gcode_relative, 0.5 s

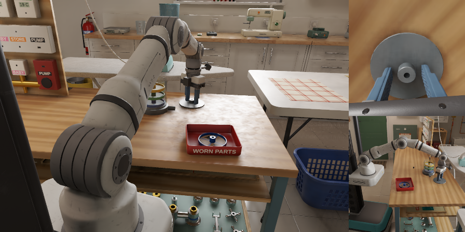R 781 -3 24, 0 0 -100, -52 -85 0, 46. Base. Camera -239 -246 431, 86 28 -43, 31 -95 2

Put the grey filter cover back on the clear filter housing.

G91 G1 X0.3 Y0.0 Z-0.4 A0.0 B0.0 C0.0 S0.2
